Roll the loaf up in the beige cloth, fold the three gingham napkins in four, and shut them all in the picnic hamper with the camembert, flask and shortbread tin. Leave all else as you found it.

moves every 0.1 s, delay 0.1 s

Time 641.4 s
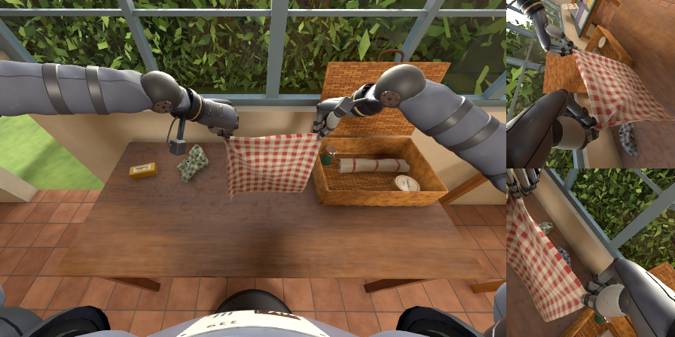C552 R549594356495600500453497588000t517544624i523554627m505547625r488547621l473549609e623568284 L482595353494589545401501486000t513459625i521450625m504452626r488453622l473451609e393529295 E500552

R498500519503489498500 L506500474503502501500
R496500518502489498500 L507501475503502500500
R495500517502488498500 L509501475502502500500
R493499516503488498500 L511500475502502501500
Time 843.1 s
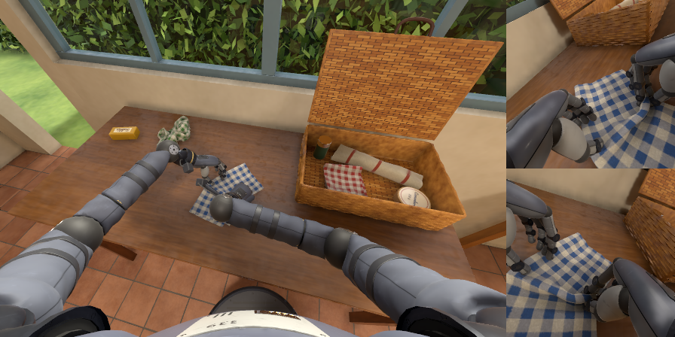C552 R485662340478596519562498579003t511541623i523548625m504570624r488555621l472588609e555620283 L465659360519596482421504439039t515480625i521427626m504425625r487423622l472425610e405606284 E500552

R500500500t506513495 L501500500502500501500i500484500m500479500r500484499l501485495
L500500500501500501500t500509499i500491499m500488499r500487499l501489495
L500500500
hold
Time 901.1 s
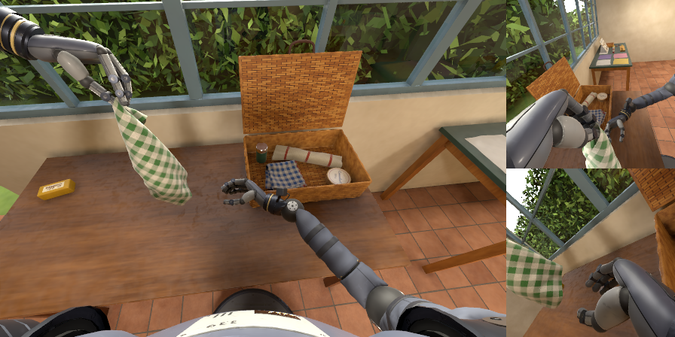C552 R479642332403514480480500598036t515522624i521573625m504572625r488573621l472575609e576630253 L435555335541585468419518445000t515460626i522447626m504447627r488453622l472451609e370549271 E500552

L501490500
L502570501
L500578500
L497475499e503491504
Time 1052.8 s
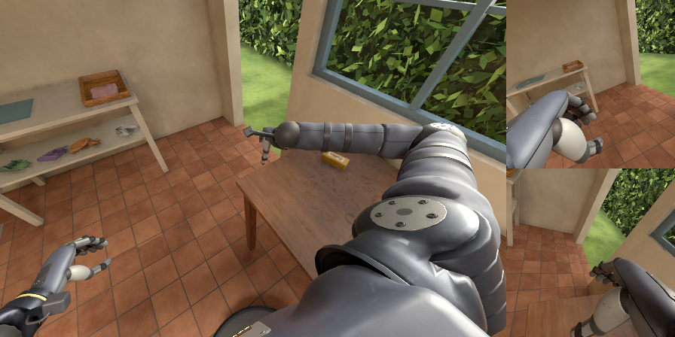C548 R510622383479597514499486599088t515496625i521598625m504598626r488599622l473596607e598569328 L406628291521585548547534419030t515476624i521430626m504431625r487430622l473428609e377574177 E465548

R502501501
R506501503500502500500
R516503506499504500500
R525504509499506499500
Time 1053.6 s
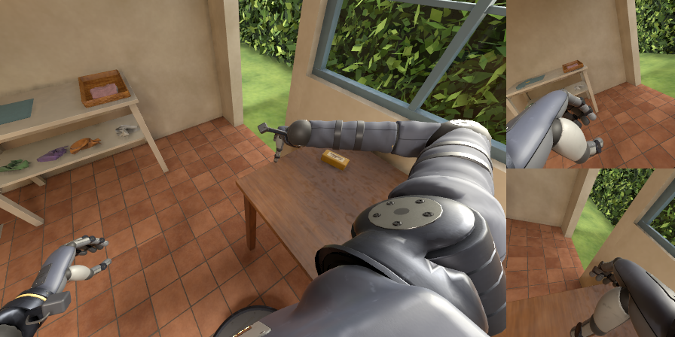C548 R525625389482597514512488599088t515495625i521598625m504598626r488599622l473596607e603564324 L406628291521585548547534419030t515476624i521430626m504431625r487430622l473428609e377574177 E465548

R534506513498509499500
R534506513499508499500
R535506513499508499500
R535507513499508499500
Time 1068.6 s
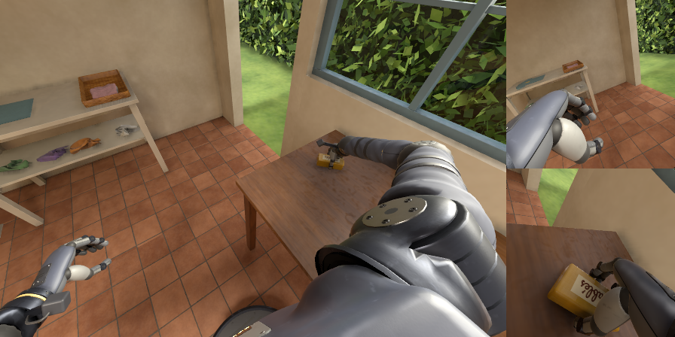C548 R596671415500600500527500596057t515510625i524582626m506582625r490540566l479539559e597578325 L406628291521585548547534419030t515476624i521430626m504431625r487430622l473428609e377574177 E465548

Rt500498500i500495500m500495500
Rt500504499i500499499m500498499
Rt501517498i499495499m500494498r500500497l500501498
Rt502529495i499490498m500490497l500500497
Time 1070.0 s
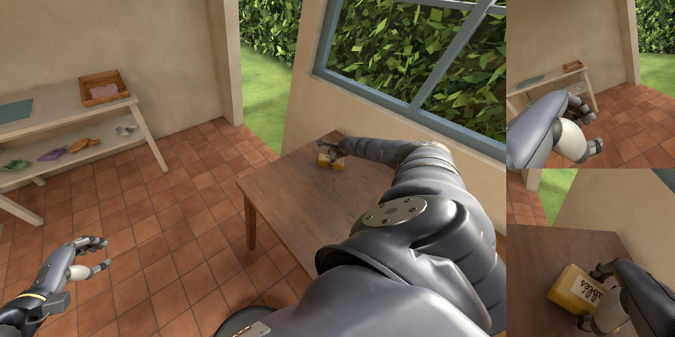C548 R596671415500600500527500596049t515513624i524577626m506577625r490541557l479541552e597578325 L406628291521585548547534419030t515476624i521430626m504431625r487430622l473428609e377574177 E465548

hold
hold
Rr500502499l500501499
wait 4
R500499500
R500498500
R500496500t501531494
R500495500
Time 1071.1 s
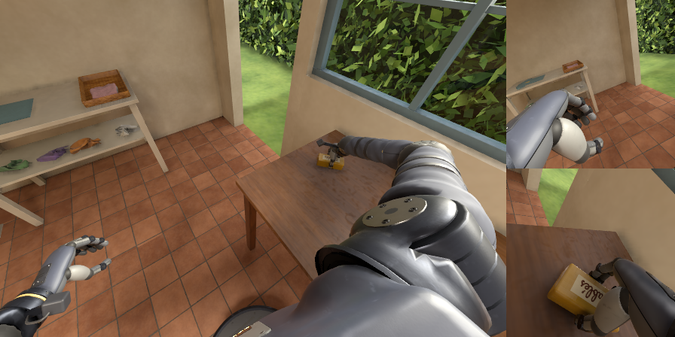C548 R596671415500600499527501596049t516512624i524577626m506577625r490543556l478542551e597578325 L406628291521585548547534419030t515476624i521430626m504431625r487430622l473428609e377574177 E465548

R500494500
R499494500
R499494500
R500494500
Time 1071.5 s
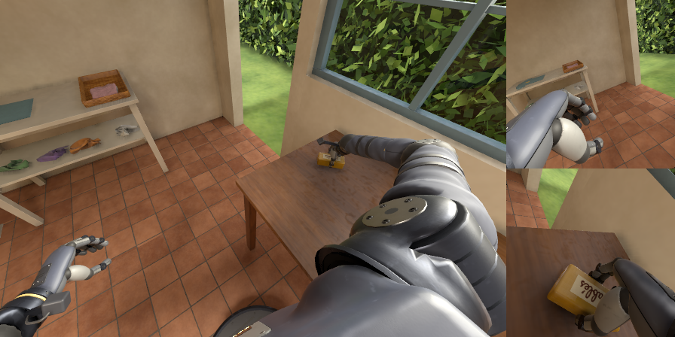C548 R596669415500600500527500596049t515512625i524577626m506577626r490543556l478542551e598577325 L406628291521585548547534419030t515476624i521430626m504431625r487430622l473428609e376574177 E465548

R500495500
R500496499
hold
hold
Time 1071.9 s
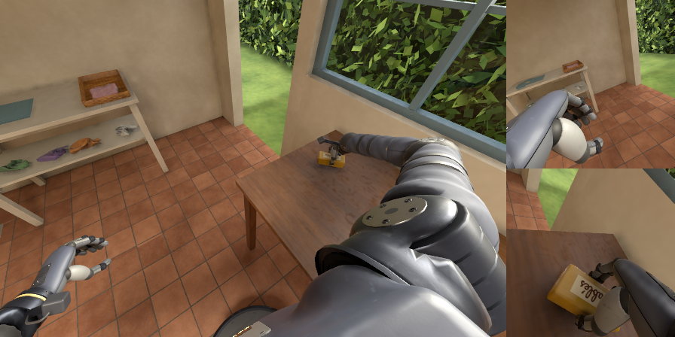C548 R596667415500600500527500596049t515512625i524577626m506577626r490543556l478542551e599576325 L406628291521585548547534419030t515476624i521430626m504431625r487430622l473428609e376574177 E465548

hold
R498499499500499500500
R496499498500497500500
R495499497500495500500
R495499497500495500500
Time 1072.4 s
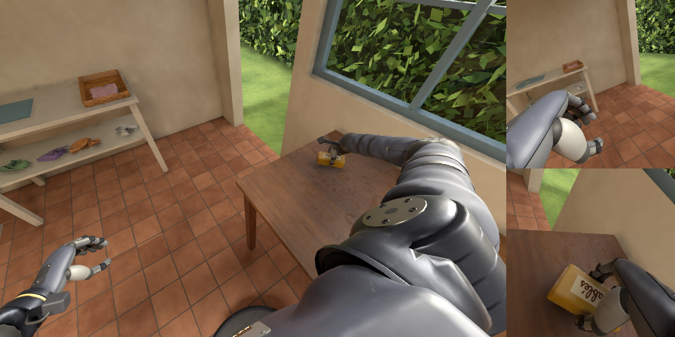C548 R595667415500600500525500597049t515512625i524577626m506577626r490543556l478542551e599575324 L406628291521585548547534419030t515476624i521430626m504431625r487430622l473428609e377574177 E465548

R494498496500494500500
R493498496500493500500
R492499496500492500500
R491499495500492500500
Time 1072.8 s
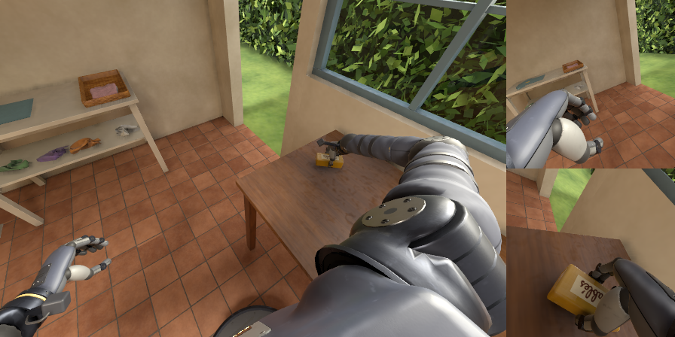C548 R592667414500600500517500599049t515512625i524577626m506577626r490543556l478542551e600574324 L406628291521585548547534419030t515476624i521430626m504431625r487430622l473428609e377574177 E465548

R490498494500491500500
R490498494500491500500
R490498494500490500500
R490499494500490500500
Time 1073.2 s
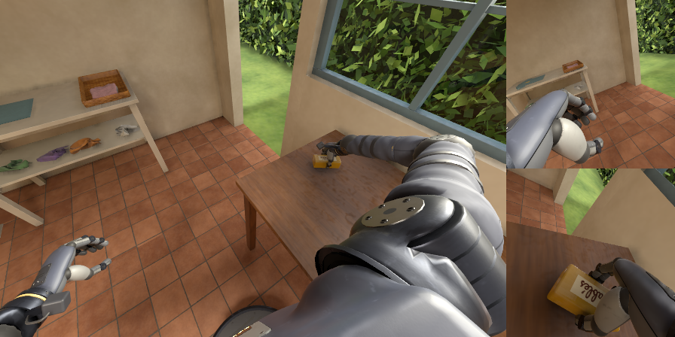C548 R588667411500600500504500600049t515512625i524577626m506577626r490543556l478542551e602572323 L406628291521585548547534419030t515476624i521430626m504431625r487430622l473428609e377574177 E465548

R488499494500489500500
R488499493500489501500
R488498493500488501500
R487498493500488500500
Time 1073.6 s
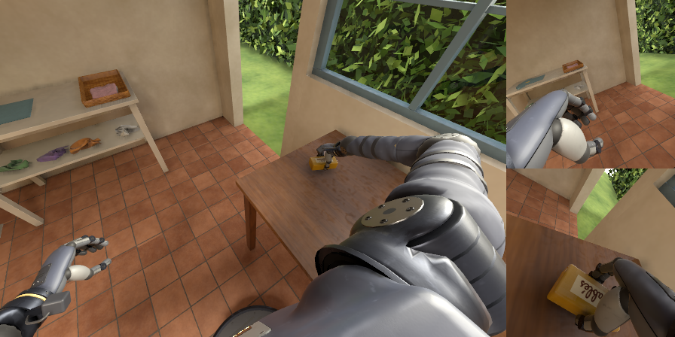C548 R583667409500600500488500599049t515512625i524577626m506577626r490543556l478542551e603571322 L406628291521585548547534419030t515476624i521430626m504431625r487430622l473428609e377574177 E465548

R487497494500488500500
R487498493500488500500t503531493
R487498493500488500500
R487498493500487500500
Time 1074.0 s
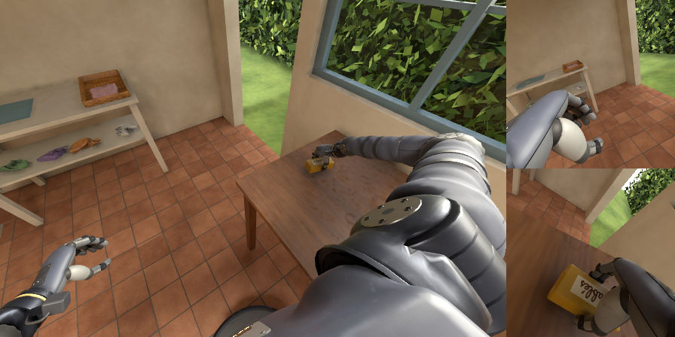C548 R578666406500600500470500595049t515512624i524577626m506577626r490543556l478542551e604570322 L406628291521585548547534419030t515476624i521430626m504431625r487430622l473428609e377574177 E465548

R487498492500487500500
R486499492500487500500
R486499493500488500500
R487498493500488500500
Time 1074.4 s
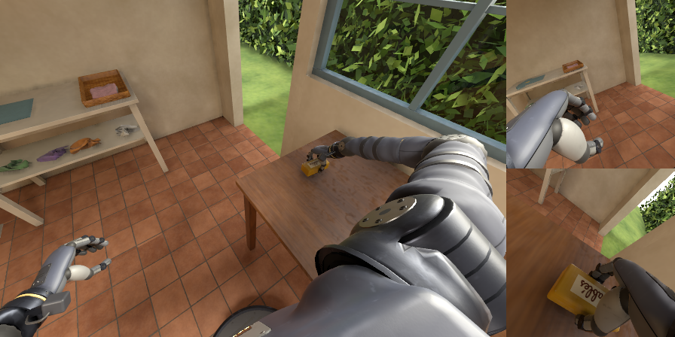C548 R573666403500600500455500589049t515513624i524577626m506577626r490543556l478542551e604571321 L406628291521585548547534419030t515476624i521430626m504431625r487430622l473428609e376574177 E465548

R487498493500488500500
R487498493500488500500
R488499493500488500500
R488499494500488501500
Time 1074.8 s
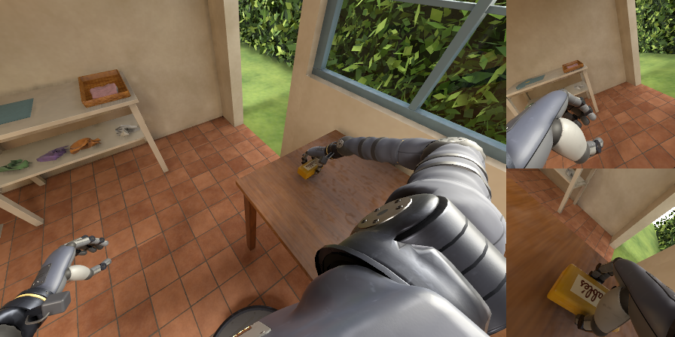C548 R567665400500600500437500578049t515513624i524577626m506577626r490543556l478542551e604572321 L406628291521585548547534419030t515476624i521430626m504431625r487430622l473428609e377574177 E465548

R488499494499489501500
R489499494499490500500e497500503
R490498494500490500500
R490498494500490500500
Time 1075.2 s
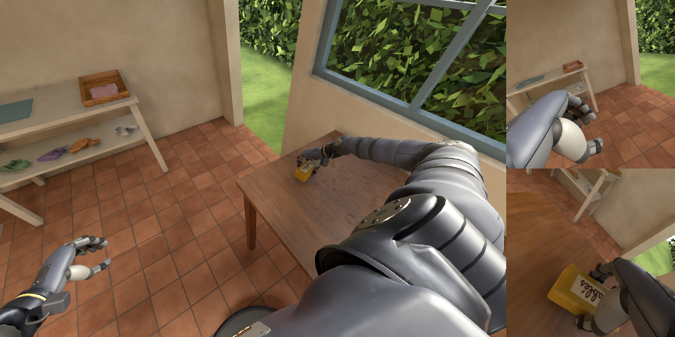C548 R562665397500600500425500566049t515513624i524577626m506577626r490543556l478542551e603574321 L406628291521585548547534419030t515476624i521430626m504431625r487430622l473428609e376574177 E465548

R490499494500491500500
R491498496500492500500
R492498495500492500500
R492499496500493500500
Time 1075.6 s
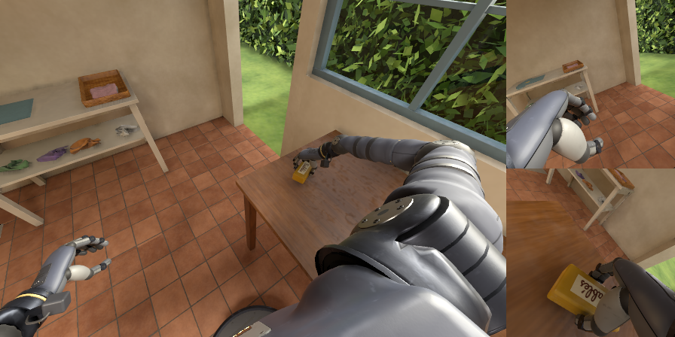C548 R558665395500600500418500557049t515513624i524577626m506577626r490543556l478542551e603575321 L406628291521585548547534419030t515476624i521430626m504431625r487430622l473428609e377574177 E465548

R493499496500494500500
R494498497500494500500
R495498498500495500500
R496499498500496500500
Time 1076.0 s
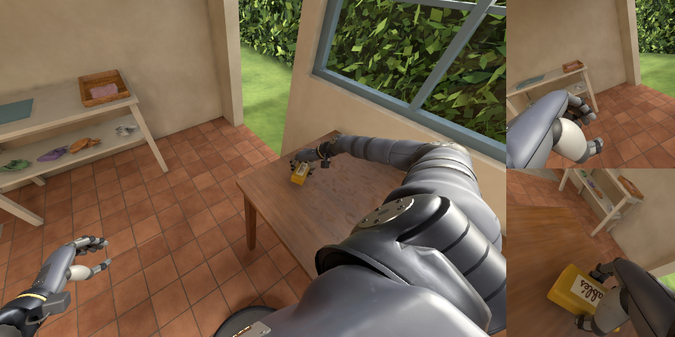C548 R555665394500600500412500548049t515513624i524577626m506577626r490543556l478542551e602576322 L406628291521585548547534419030t515476624i521430626m504431625r487430622l473428609e377574177 E465548

hold
R499499499
hold
hold
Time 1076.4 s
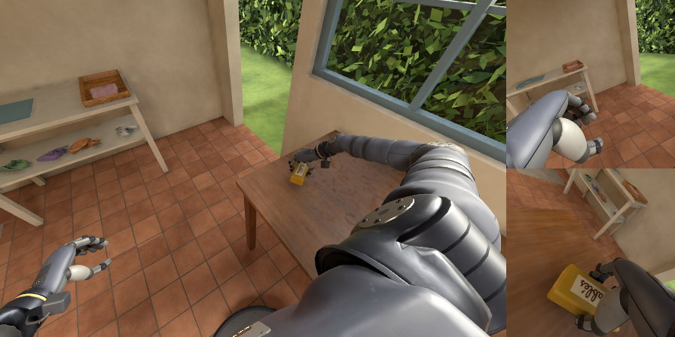C548 R554665393500600500410500544049t515513624i524577626m506577626r490543556l478542551e601576322 L406628291521585548547534419030t515476624i521430626m504431625r487430622l473428609e377574177 E465548

R499497499500499500500
R497494499500498500500
R495491500500498500500
R494490499500497500500
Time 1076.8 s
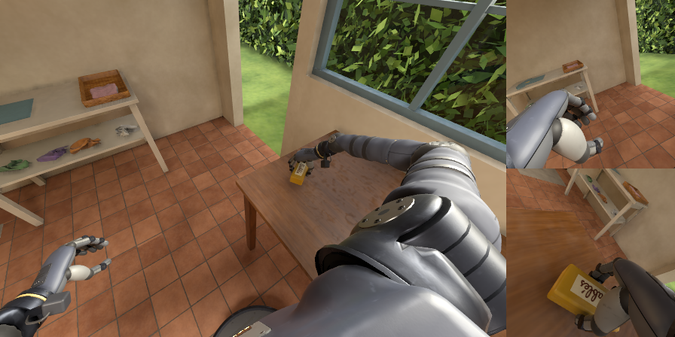C548 R553664393500600500409500543049t515513624i524577626m506577626r490543556l478542551e602576322 L406628291521585548547534419030t515476624i521430626m504431625r487430622l473428609e376574177 E465548

R493488499500496500500
R492487499500496500500
R491485499500496500500
R491485499500495500500
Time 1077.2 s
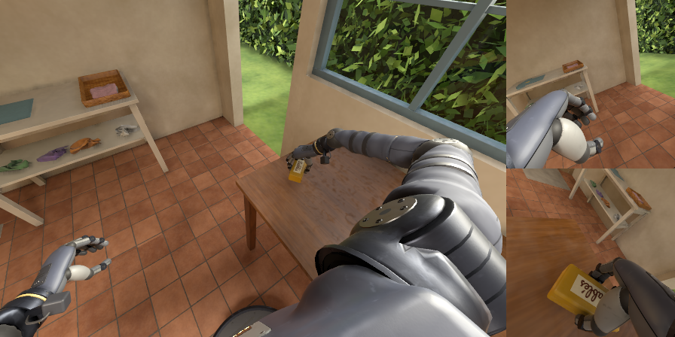C548 R550659393500600500407500538049t515513624i524577626m506577626r490543556l478542551e602574322 L406628291521585548547534419030t515476624i521430626m504431625r487430622l473428609e377574177 E465548

R490484499500495500500
R489483498500495500500
R489482498499494500500
R490482499500494500500
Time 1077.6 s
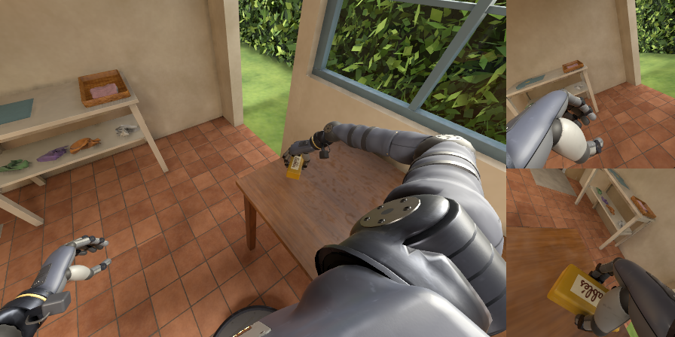C548 R546653392500600500405500531049t515513624i524577626m506577626r490543556l478542551e602572323 L406628291521585548547534419030t515476624i521430626m504431625r487430622l473428609e377574177 E465548

R489482499500494500500
R489482499500495500500
R489482499500495501500t501530493i498484496m500485495
R489482499500495500500
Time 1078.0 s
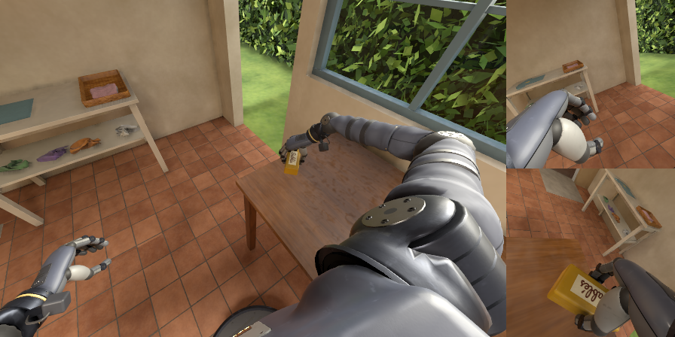C548 R541645392500600500403500523049t515513624i524577626m506577626r490543556l478542551e601571324 L406628291521585548547534419030t515476624i521430626m504431625r487430622l473428609e377574177 E465548

R490483499500495500500
R490485498499495500500
R491486498500495500500
R492486499500495500500
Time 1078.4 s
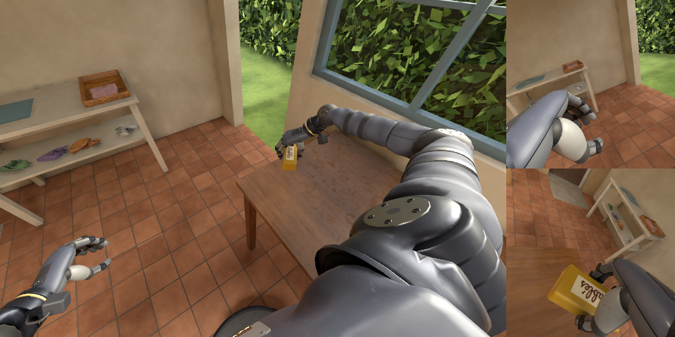C548 R537638391500600500401500515049t515512624i523576625m506576625r490543556l478542551e600571325 L406628291521585548547534419030t515476624i521430626m504431625r487430622l473428609e377574177 E465548

R493487499500496500500
R493489499500497500500
R494491499500497500500
R496493500
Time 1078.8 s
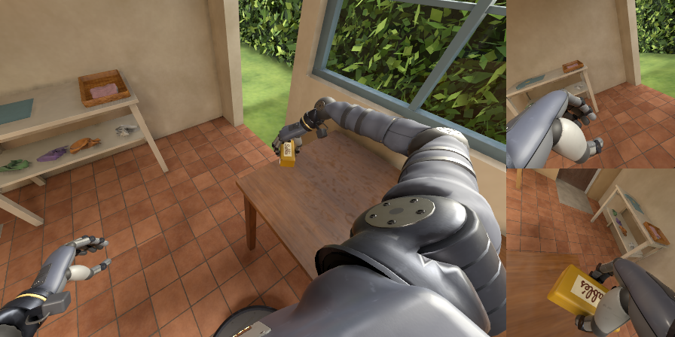C548 R534633391500600500400500509049t514512624i523576625m506576625r490543556l478542551e599570326 L406628291521585548547534419030t515476624i521430626m504431625r487430622l473428609e377574177 E465548

R498496500500499500500
hold
Rt503531494i499486497
hold
